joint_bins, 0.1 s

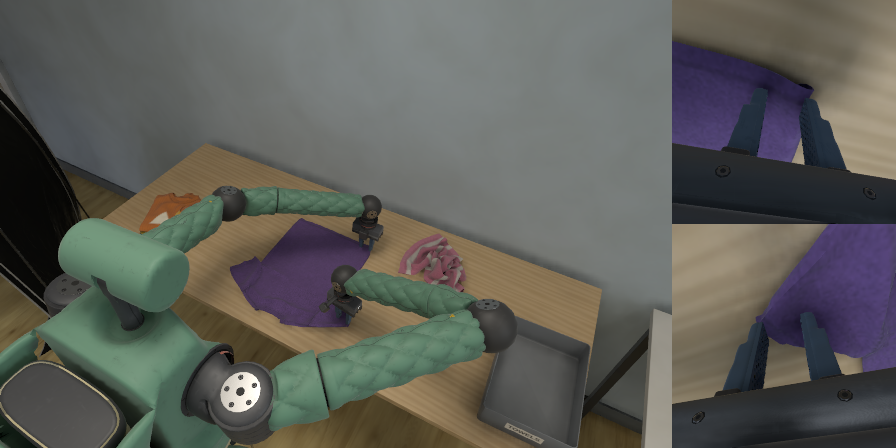R joints 98 46 -125 123 -103 63 -93, 605 -191 34, 1 1 -100, 14 99 1, 29. L joints 80 5 -97 56 85 -78 -128, 945 -108 28, 1 1 -100, 0 -100 -1, 30. Torso joints 698. Base. Camera -180 -585 1332, 63 34 -70, 49 -87 1

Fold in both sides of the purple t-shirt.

127 128 128 128 128 127 128 75 128 127 128 127 128 128 128 69 128 128 128 128
